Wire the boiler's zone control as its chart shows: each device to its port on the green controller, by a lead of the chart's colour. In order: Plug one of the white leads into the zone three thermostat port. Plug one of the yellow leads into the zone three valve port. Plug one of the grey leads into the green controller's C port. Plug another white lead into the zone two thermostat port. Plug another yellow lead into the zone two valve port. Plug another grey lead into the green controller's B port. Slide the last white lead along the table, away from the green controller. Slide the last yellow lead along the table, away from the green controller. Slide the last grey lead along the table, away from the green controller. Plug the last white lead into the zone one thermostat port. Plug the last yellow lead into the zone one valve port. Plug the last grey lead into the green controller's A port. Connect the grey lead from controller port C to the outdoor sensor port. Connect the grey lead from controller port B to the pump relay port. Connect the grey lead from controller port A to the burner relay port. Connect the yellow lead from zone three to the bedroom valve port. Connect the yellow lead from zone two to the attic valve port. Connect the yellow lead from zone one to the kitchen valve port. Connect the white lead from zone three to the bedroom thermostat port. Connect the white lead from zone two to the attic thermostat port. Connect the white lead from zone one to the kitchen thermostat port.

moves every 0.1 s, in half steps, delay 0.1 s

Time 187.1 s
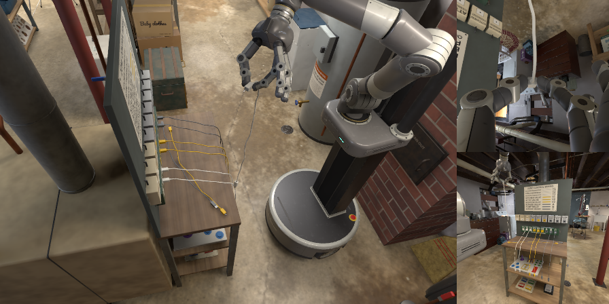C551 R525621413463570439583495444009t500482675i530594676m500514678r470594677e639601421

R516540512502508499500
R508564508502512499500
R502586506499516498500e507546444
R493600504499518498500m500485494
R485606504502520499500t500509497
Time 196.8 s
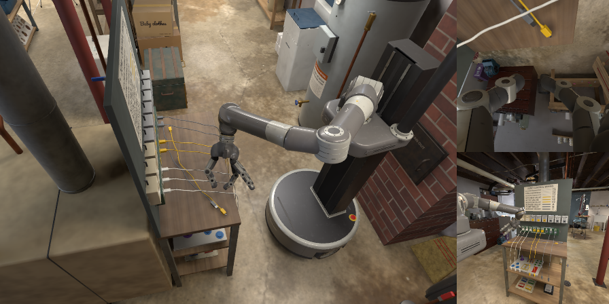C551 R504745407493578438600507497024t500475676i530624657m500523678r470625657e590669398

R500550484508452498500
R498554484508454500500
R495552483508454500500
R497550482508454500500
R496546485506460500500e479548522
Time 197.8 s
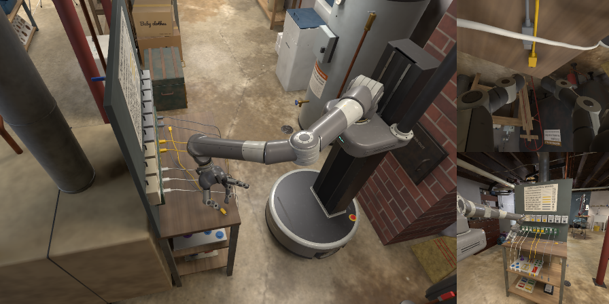C551 R505769400535585460574501567024t500475676i530624657m500523678r470625657e576688410

hold
hold
R500512500
R498528501
R499538502
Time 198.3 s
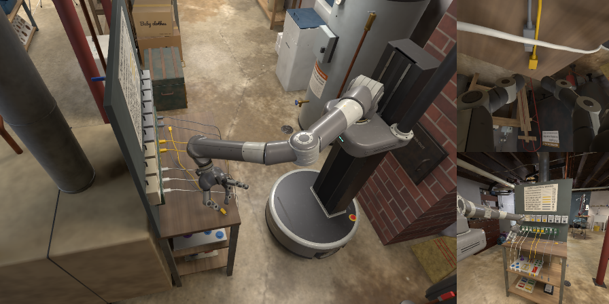C551 R505771399535585460574501568024t500475676i530624657m500523678r470625657e576689411

R500540500
R500532500
R501520502
R500508500
hold
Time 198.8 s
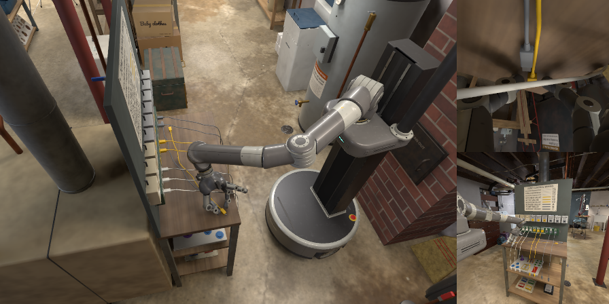C551 R505779400535585460574501568024t500475676i530624657m500523678r470625657e575695412

R500500500
Rt500504500m500496500
Rm500495500
Rt500504500m500495500
Rt500505500m500495500
Rm500495500
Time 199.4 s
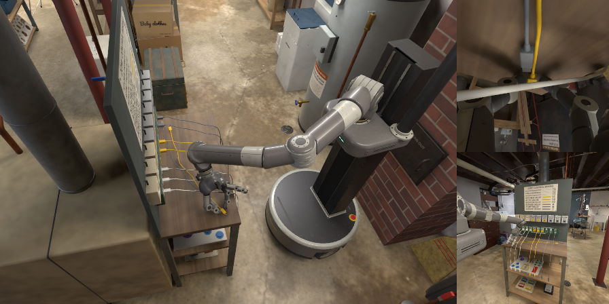C551 R505779400535585460574502568017t500478676i530624657m500518678r470625657e575695412

Rt500505500m500495500
Rt500501500m500498499r500499501
Rt500501499i500496503m500497498r500496504
R500500500i500495504r500494505
R500490500i500496504
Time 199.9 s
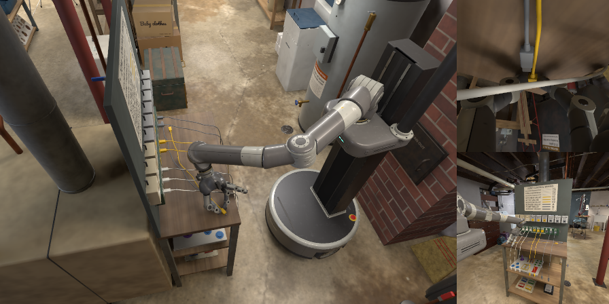C551 R505779400535585460574502568012t500481676i530622659m500516678r470623659e575695412

R502480499i500497503
R509474502499504502500i500495504r500497502
R516476504497512505500
R529488507494520510500e547498454
R540500510493526512500
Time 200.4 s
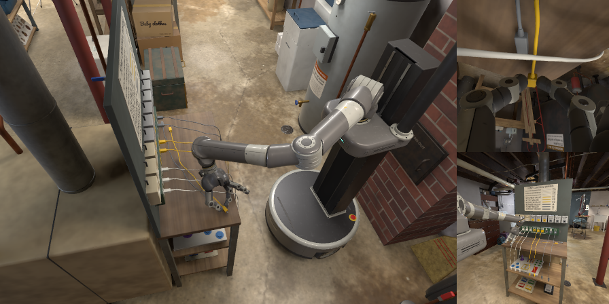C551 R507774400529585456578505562012t500480676i530616664m500515678r470617663e578691408

R549502511492530515500
R551502511492532515500
R549504511492532515500
R547506512491530513500
R538514510492524510500
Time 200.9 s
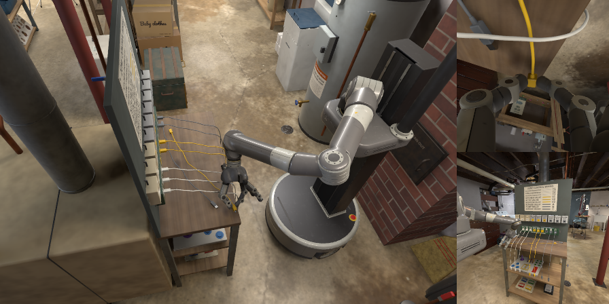C551 R520775403501583445591522535012t500480676i530616664m500515678r470616663e599692393

R524522506495516505500e536518486
R511524503494506502500
R503522503491498498500
R497518505482492495500
R497514505471488491500m500499500r500499501
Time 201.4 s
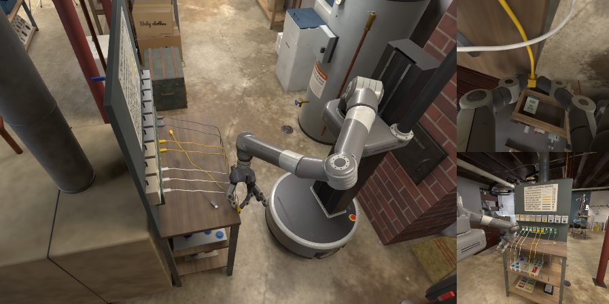C551 R524780404494578438593528525011t500480676i530616664m500515677r470616663e605694390

R497514505469488492500
R497510505473490493500
R501508502484494496500
hold
R501504498
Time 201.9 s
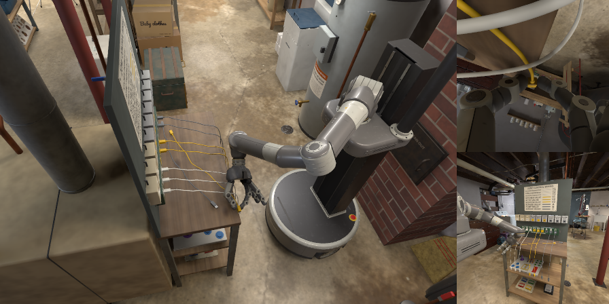C551 R524782405502563422592529526012t500480675i530616664m500516678r470616664e587690401

hold
Rt500504499m500495498
Rt500510497i500498502m500485494r500498501
Rt500517493i500494504m500474488r500494504
Rt500522490i500492505m500470484r500492505
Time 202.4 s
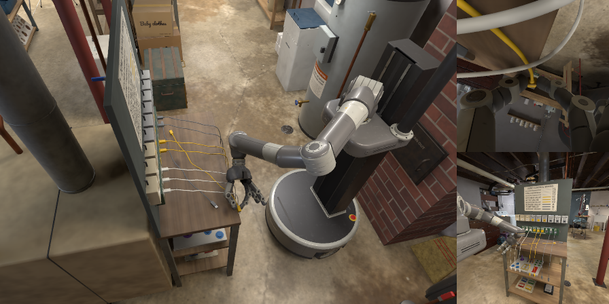C551 R524782405502563422592529526010t500481675i530615665m500514677r470614665e586690401

R502500499i500492505m500471485r500492505
R502490499i500492505r500492505
R500480500i500492505r500492505
R499472498t500516494i500492505m500478490r500492504
R500466494499500498500t500510496i500492504m500486494r500491504e510482491
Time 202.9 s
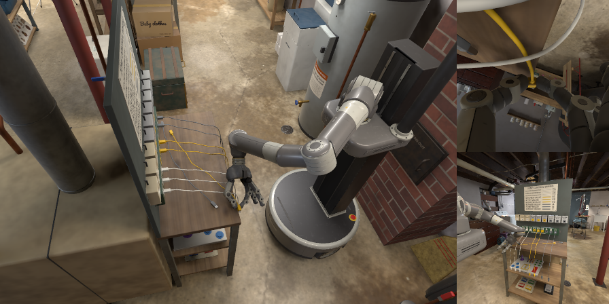C551 R524779405503563423592529527008t500482675i530602673m500514677r470602673e587688401

R499458482501502496500t500509497m500488495e513472488
R500450471501502496500t500510496m500485494r500496502e519460485
R499434459501504496500i500498501e532452479
R498420449502504493500t500512495m500482492e541444474
R499414442504506491500t500514494m500478490e542440478
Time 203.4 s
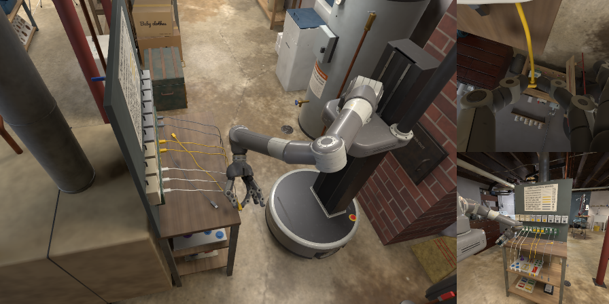C551 R524764397503564423594525524009t500482675i530595676m500514678r470594676e592679397

R499412442502506491500t500516493m500475488e541440483
R499410442502506493500t500518492m500472486r500501500e545442483
R499410442502506493500t500520491m500470484e540444489
R499410442502506491500e539448491
R499410442502506491500
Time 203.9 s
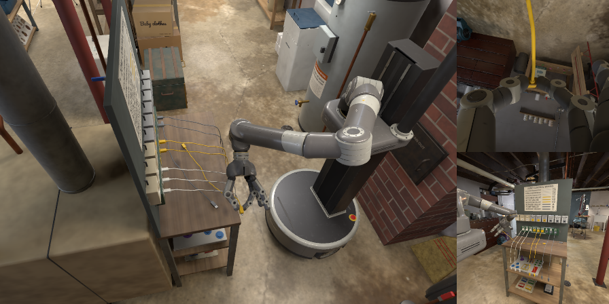C551 R523739380503566425597517519008t500482675i530595677m500514677r470595676e604662392

R499412442502506493500r500499500
R499412442502506493500
R499410442500506494500e530460502
R499410442500506494500
R498410440502506493500
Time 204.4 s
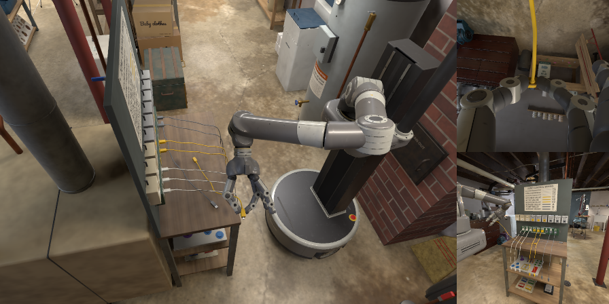C551 R523714364503567426599509513008t500482675i530595677m500514677r470594676e613649391

R498410440502506491500
R499410442502506491500e511466511
R497410443502506493500e509472510
R499412442502506493500e504470513
R499410444500506494500e498470517
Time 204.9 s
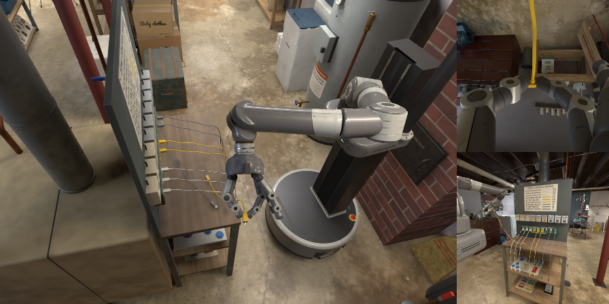C551 R522689348504569428600501507008t500482675i530595677m500514677r470594676e618639394

R498412449500506494500e495472518
R497416457502508493500e490474517
R491426484500512494500
R486438516499518496500
R479450551499522498500t500518493i500499500m500473487
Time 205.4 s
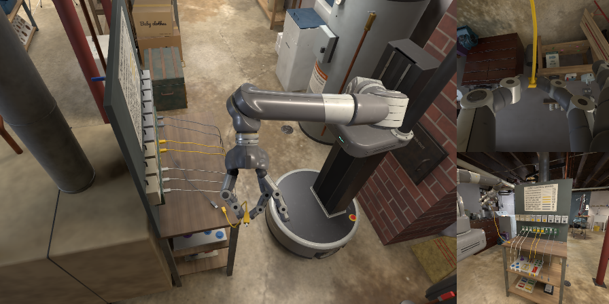C551 R520667338502570429600494498008t500482675i530595677m500514677r470594676e616631399

R476462577500524500500t500515494m500477489r500499500
R471468591498528501500t500509497i500498501m500485494r500498501e519480507
R470468595500528500500i500499500r500499500e514486506
R472468595500528500500t500512495i500501500m500482492r500501500e509484510
R472470595500528500500t500514494m500478490e507484511
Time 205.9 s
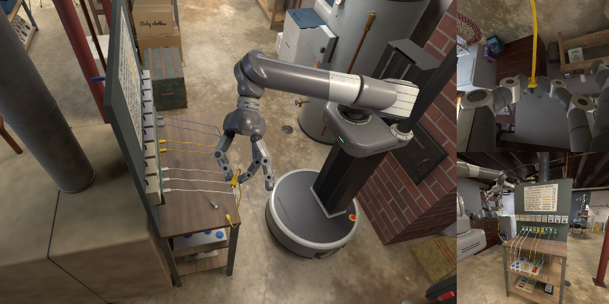C551 R513656361485570430596494473009t500482675i530593677m500514678r470593677e620624402

R470470595502528499500t500516493m500475488e503486510
R472468593502528499500t500518492m500472486e498488509
R473472584500526500500t500520491m500469484e496490507
R478476570500522500500e494494508
R485484550502514499500t500518492m500473486
